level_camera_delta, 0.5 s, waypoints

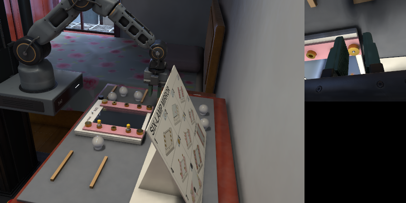R 40 507 1025, -1 100 0, 98 1 -18, 25. Base. Camera 599, 3 47 88, 100 -6 0

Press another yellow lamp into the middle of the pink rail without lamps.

R544516600501500500500 B500500500
